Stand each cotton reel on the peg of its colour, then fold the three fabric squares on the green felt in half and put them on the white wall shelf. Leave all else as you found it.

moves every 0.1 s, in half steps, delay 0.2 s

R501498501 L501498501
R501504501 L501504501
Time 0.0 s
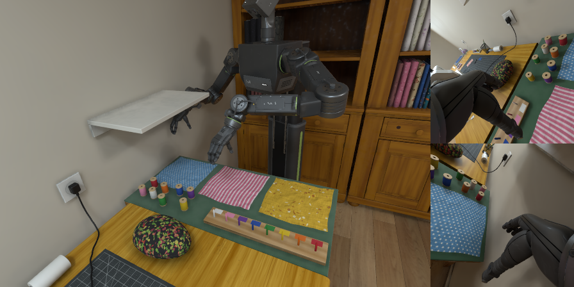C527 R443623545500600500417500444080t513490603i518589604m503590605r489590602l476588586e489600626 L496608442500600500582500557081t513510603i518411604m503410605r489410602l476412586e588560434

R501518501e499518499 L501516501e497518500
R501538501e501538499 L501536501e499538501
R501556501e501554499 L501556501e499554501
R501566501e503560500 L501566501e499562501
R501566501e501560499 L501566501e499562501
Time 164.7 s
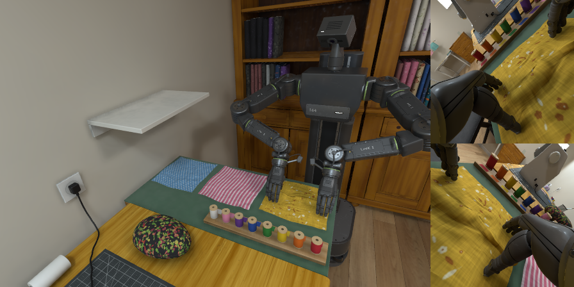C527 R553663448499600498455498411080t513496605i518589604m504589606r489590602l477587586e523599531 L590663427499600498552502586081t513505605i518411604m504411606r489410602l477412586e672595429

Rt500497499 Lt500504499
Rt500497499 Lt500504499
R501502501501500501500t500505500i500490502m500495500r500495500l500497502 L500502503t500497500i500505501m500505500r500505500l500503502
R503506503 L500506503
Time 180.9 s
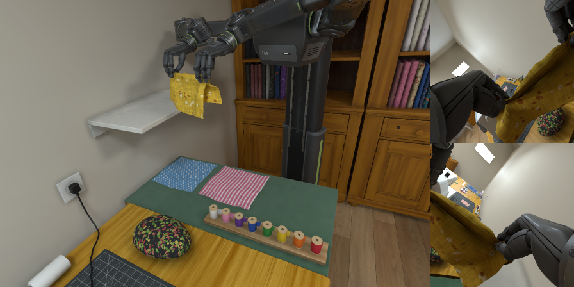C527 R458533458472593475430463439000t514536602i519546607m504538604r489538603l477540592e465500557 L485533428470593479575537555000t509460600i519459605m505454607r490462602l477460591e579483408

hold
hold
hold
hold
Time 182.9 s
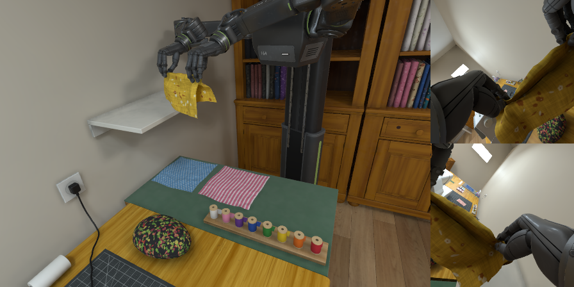C527 R453532458471592475430462440000t514536602i519546607m504538604r489538603l477540592e463500557 L480532428469592478575538554000t509460600i519460605m505454607r490462602l477460591e573483407

R442498493494496505500 L450498508495498507500
R435498492494496505500 L446498509494498508500
R430500491494496508500e500504503 L442500510494498508500e448506529
R428500490494496508500 L439500510494498508500
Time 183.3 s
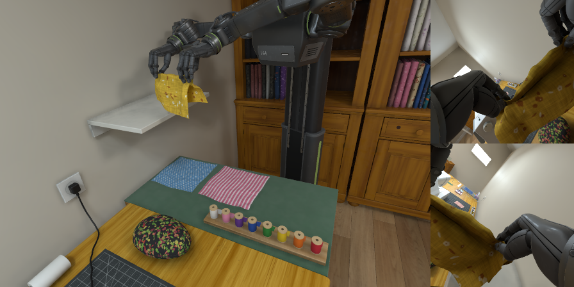C527 R445532457469591472432458440000t514536602i519546607m504538604r489538603l477540592e463502559 L473532428466591476573541554000t509460600i519460605m505454607r490462602l477460591e568484410

R427498491494496508500 L437500509494498508500
R427498491493496507500 L437498509494498508500
R428498490493496507500 L440498509494496508500
R428498490493496507500 L439498507494496508500
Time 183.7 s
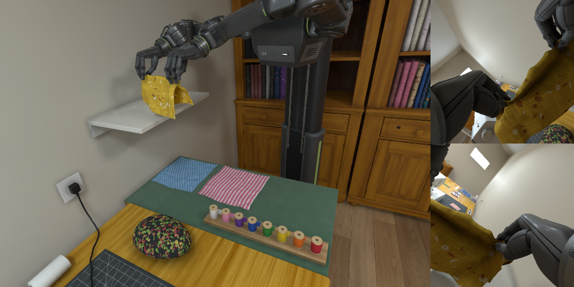C527 R434532455467589469435454439000t514536602i519546607m504538604r489538603l477540592e463502559 L463532430463589473571546553000t509460600i519460605m505454607r490462602l477460591e560485414

R428498490493496507500 L439500507494496508500
R428500490494494508500 L439502505494498508500
R428502490494496508500e501506477 L438502503494498508500e452518542
R428502490493496510500e502504476 L438502500494498508500
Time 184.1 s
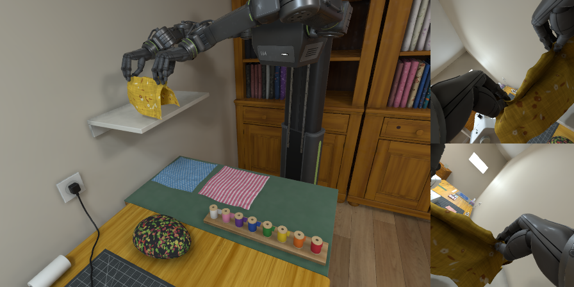C527 R422532453465587465437450440000t514536602i519546607m504538604r489538603l477540592e463504558 L453532430461587469568550553000t509460600i519460605m505454607r490462602l477460591e552487419

R428502490491496508500 L439504499494498508500
R428504490491496508500 L439506496494496508500
R428506490493496507500 L441506495494498508500
R431508490494496508500 L442506493494496508500
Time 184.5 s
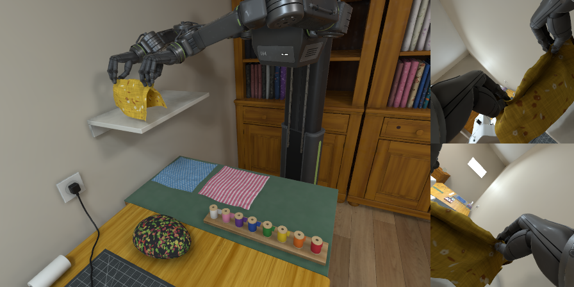C527 R409533451462584460442445440000t514536602i519546607m504538604r489538603l477540592e463505554 L442533430458584466565554553000t509460600i519460605m505454607r490462602l477460591e544491427

R434508490495496507500 L447506492494498508500
R442506490495496507500 L451506491494498508500
R447506492494496505500 L456506491495498507500
R456504494 L464504493495498507500
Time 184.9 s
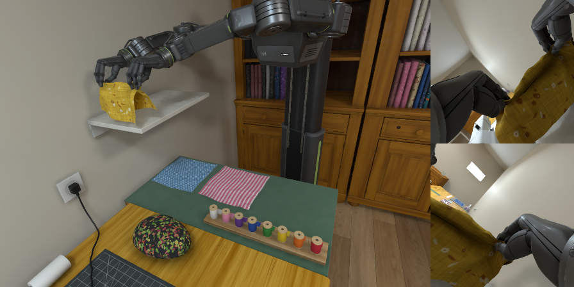C527 R398535449461582457445442440000t514536602i519546607m504538604r489538603l477540592e464506548 L432534429455581463562558552000t509460600i519460605m505454607r490462602l477460591e538496433

R463502496496498504500 L472504496
R473500497497500506500 L479502495
R480498499 L487502495497500503500
R492498500498500504500 L493500495e489522515
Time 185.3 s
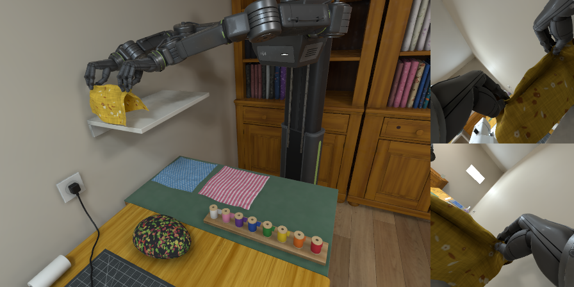C527 R392536448461580455447440440000t514536602i519546607m504538604r489538603l477540592e465505543 L427535428454580461561561552000t509460600i519460605m505454607r490462602l477460591e535499438

hold
R504498502
hold
hold
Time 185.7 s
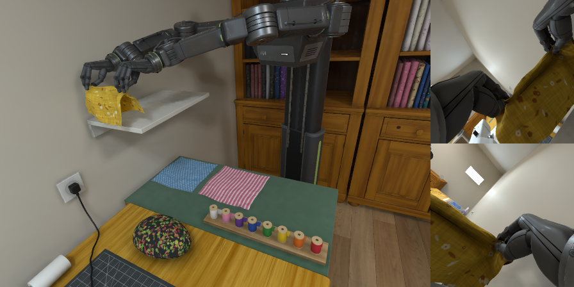C527 R389535448459579454448438441000t514536602i519546607m504538604r489538603l477540592e466504539 L425536428453579460560561551000t509460600i519460605m505454607r490462602l477460591e533501441

hold
hold
hold
hold
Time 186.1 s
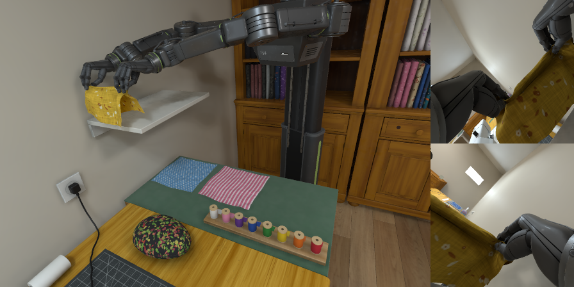C527 R389535447459579454448438441000t514536602i519546607m504538604r489538603l477540592e467504539 L424536428453579460560562551000t509460600i519460605m505454607r490462602l477460591e533502441

hold
R508502503 L508500500
R510506505 L508504500
R511510506e499508499 L508508503e499520501
R514516509e498518507 L508512503e499526499
R515520511e497524511 L511518506e499532499
R515524513 L512522508e501528499
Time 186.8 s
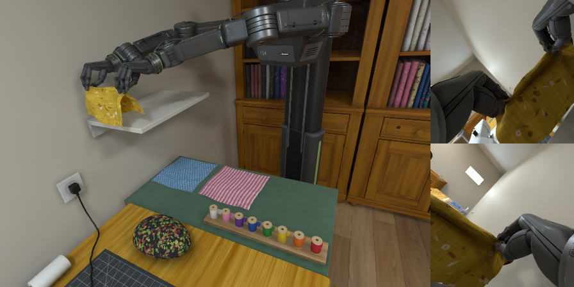C527 R389536448459579454448438441000t514536602i519546607m504538604r489538603l477540592e467504539 L425537428453579460560562551000t509460600i519460605m505454607r490462602l477460591e533502441

R516528515 L514526512e500530500
R518532519 L514528515e501532501
R520532522 L516530518e503538500
R520534525 L517532522e501542501
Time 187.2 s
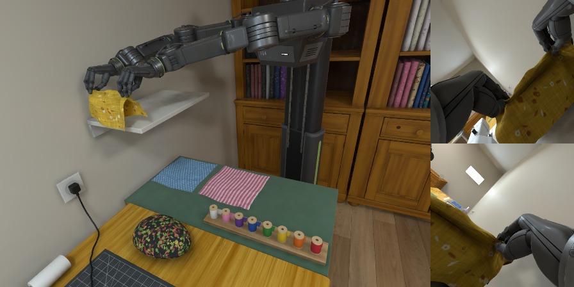C527 R390540449459579454448438441000t514536602i519546607m504538604r489538603l477540592e466508542 L425540430453579460560562551000t509460600i519460605m505454607r490462602l477460591e534506440

R523532528 L520530525e503542500
R523532528 L519528526e507544502
R523528531 L520528528
R523526531 L521528529
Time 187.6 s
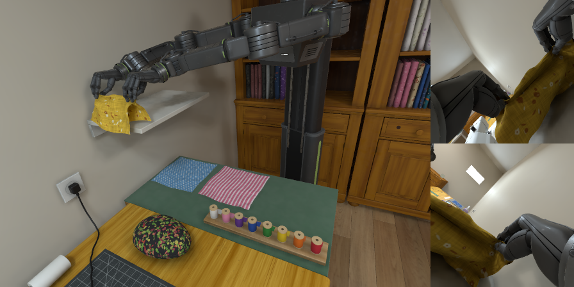C527 R392545453459579454448438441000t514536602i519546607m504538604r489538603l477540592e465514547 L427545433453579460560562551000t509460600i519460605m505454607r490462602l477460591e534512440

R523526531 L523526531e500532506
R521526532 L523526531e501538507
R523526534 L523524531
R523524534 L523522531
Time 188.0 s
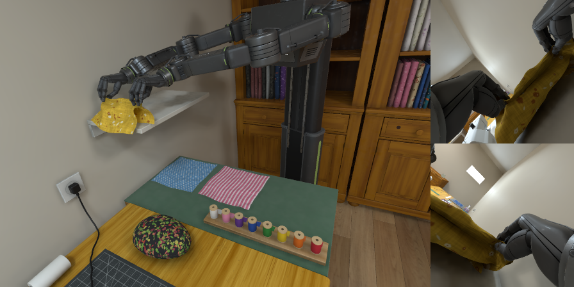C527 R395550457459579454448438441000t514536602i519546607m504538604r489538603l477540592e465519554 L430550438453579460560562551000t509460600i519460605m505454607r490462602l477460591e535517439

R523522534 L523520531
R523520534 L523520534
R524518535 L523518534500498500500
R524516535 L523518536
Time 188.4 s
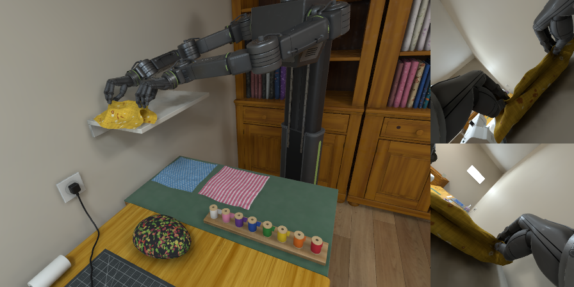C527 R398554463459579454448438441000t514536602i519546607m504538604r489538603l477540592e466524560 L433553443453579460560562551000t509460600i519460605m505454607r490462602l477460591e536521439

R524516535 L524516535
R523516534 L523514534
R520512531 L521512529
R519510529 L519510526
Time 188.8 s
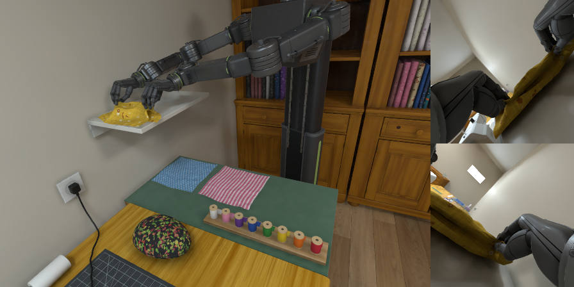C527 R401556468459579454448438441000t514536602i519546607m504538604r489538603l477540592e467527567 L435556448453579460560562551000t509460600i519460605m505454607r490462602l477460591e536524441

R516508523 L516508523
R515506519 L515506519
R512506516 L514506515e504518507
R511504512 L511504512e504520507
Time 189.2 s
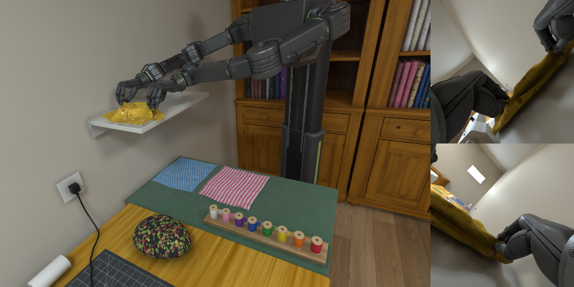C527 R403558473459579454448438441000t514536602i519546607m504538604r489538603l477540592e469529573 L438558452454579459560562551000t509460600i519460605m505454607r490462602l477460591e537526441

hold
hold
hold
hold
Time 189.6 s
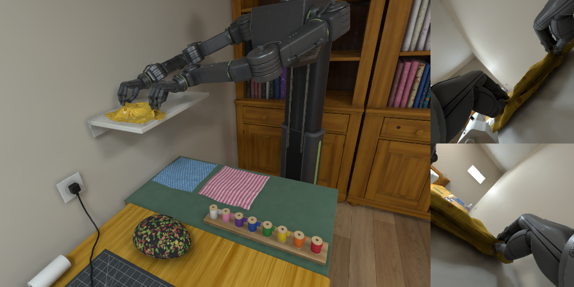C527 R404559474459579454448438441000t514536602i519546607m504538604r489538603l477540592e469530574 L439559454454579460560562551000t509460600i519460605m505454607r490462602l477460591e537528442

hold
R503498500500502500500
L507498499
hold
R504498499500500500500
hold
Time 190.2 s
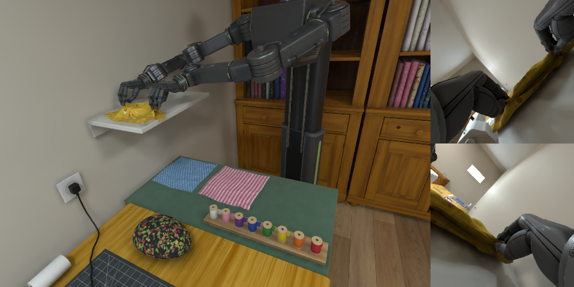C527 R404559474459579454447438441000t514536602i519546607m504538604r489538603l477540592e469530574 L439559454454579460560562551000t509460600i519460605m505454607r490462602l477460591e537529442

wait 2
Rt503528483i495474487m501493496r500502500l499501500 Lt508476486i496520489m500513493r500498500l499498501
Rt501512494i498491496m500505499r500506500l496510501 Lt505492496i498504497m499502496r499490501l498492502
Rt499490502i499508499m500518502r499518500l498519501 Lt504514503i500485501m498490498r499482501l499484501
Rt498482503i499515500m500519502r500518500l500520500 Lt503522504i499480500m497488498r500482501l501478500
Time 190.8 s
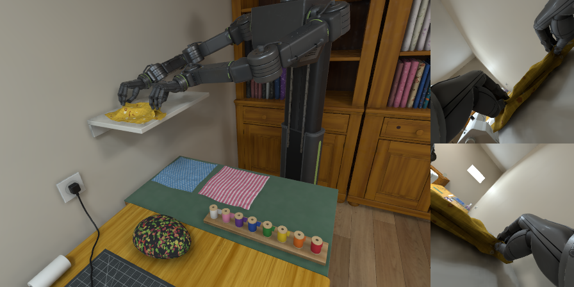C527 R404559474459579454447439441000t514536602i519546607m503538604r489538603l477540592e469530574 L439559454454579460560562551000t509460600i519460605m506454607r490461602l477460592e537529442

Rt499478503i498518499m501516501l502513499 Lt505526505i499479500m498488499r501489499l502485499
Rt499486501i499510499m501510500r501509500l502505499 Lt502515502i499488499r501493499
Rt500495500m501505500l501502499 Lt501505501i500497500m499497500
Ri500499500m500502500 Lt500499500
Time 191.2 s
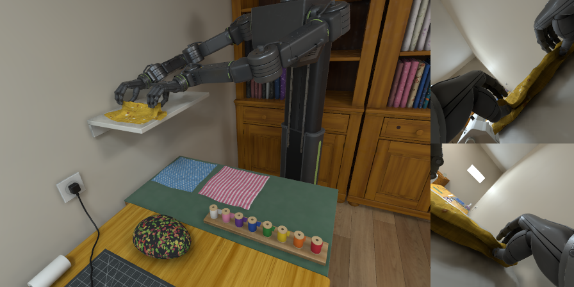C527 R404559474459579454447439441022t513522605i518558606m503556605r489556602l476560593e469530574 L439559454454579460560562551024t512478604i518442605m504442605r489443603l476439593e537529442

Rt500501500 Lm500501500
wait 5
R506498500
hold
hold
hold
R508496503501500499500 L507498505503500500500
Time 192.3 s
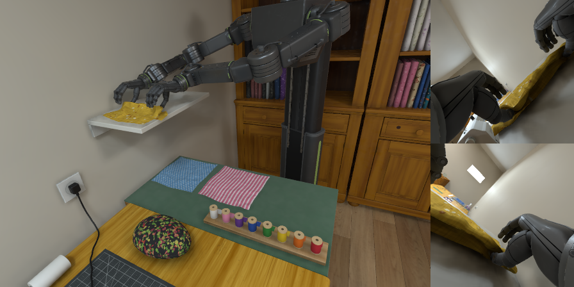C527 R404559474459579454447439441030t513518604i517561606m504561605r490561603l477562592e469530574 L439559454454579460560562551030t513482604i518439605m503439605r490439602l477438592e537529442

R511496509503500497500 L510496507
R513496518504500496500 L513496518504500496500
R517494525507500493500 L517494530507502493500e500510508
R521492532509500492500 L520494539509502492500e516568532
R524490535510500491500 L524492538509502489500e529610558
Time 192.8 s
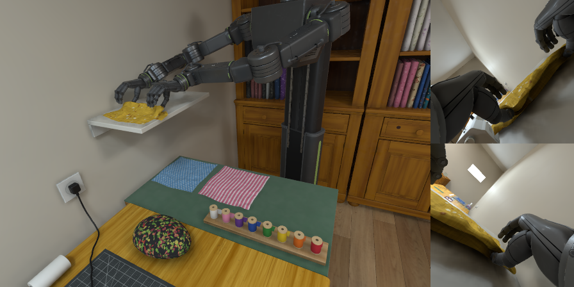C527 R405559475460580455447440441030t513518604i517561606m504561605r490561603l477562592e469529576 L440559455454579460560561552030t513482604i518439605m503439605r490439602l477438592e537529442

R525490536510500491500 L526492531509500489500e535626579
R525486534510498491500 L527490524507498490500e533610589
R525486534510498491500 L527490521507498490500e529588593
R524484529510498491500 L527488521507498490500e522566592
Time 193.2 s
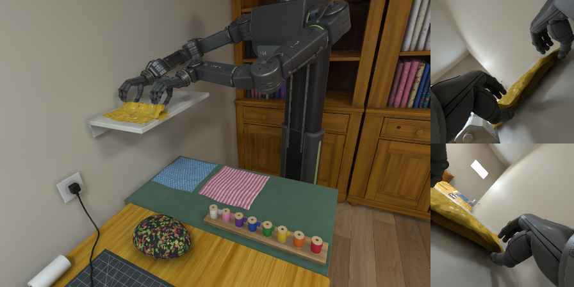C527 R408558480463583459444445438030t513518604i517561606m504561605r490561603l477562592e469524581 L442558462458584465564555554030t513482604i518439605m503439605r490439602l477438592e540541448

R522486524 L523488519506498492500e516546580
R519490518506500495500 L519490515e510530561
R512492510 L512494508503500497500e505516538
R510496505503500497500 L508496503501500499500
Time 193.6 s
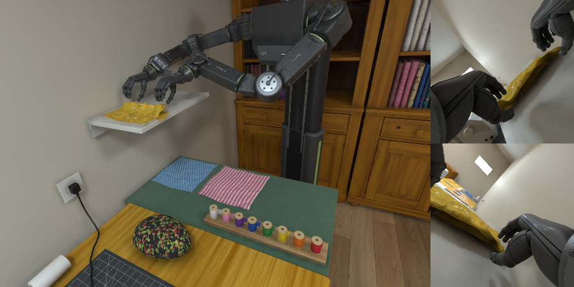C527 R411556485468587463442451435030t513518604i517561606m504561605r490561603l477562592e469519585 L446556465462587469567549557030t513482604i518439605m503439605r490439602l477438592e544553461

hold
hold
hold
R503496500
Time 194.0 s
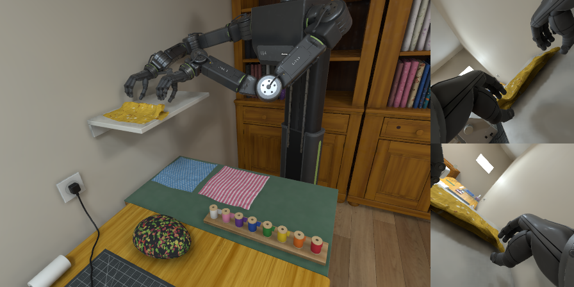C527 R413556487469588464441453434030t513518604i517561606m504561605r490561603l477562592e469518586 L447556466464588470567547557030t513482604i518439605m503439605r490439602l477438592e545555466

hold
hold
L502498496499500501500t500498500i500502500m500502500r500503500l500502500
L498498491497502503500t500496500m500501500l500503500e495490486
L491496487494504505500t501485497i500508499m500504499e494486476
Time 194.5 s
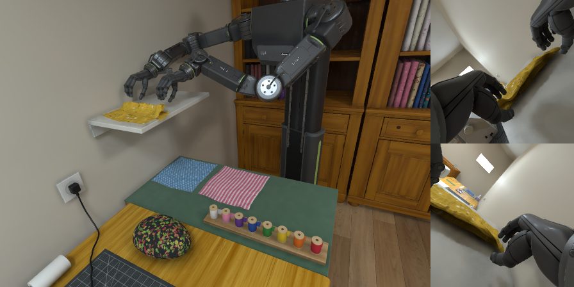C527 R413556487469588465441453434030t513518604i517561606m504561605r490561603l477562592e469518586 L447556467464588470567547557030t513482604i518439605m503439605r490439602l477438592e545555466

L487496482494504508500t500499500i500501500m500501500e493484469
L483496478493506510500t500489497i500506499m500504499e493484466
L480498475493506510500t499506502i500498501m500500501e493482466
L478502476494506508500t499505501e493482469
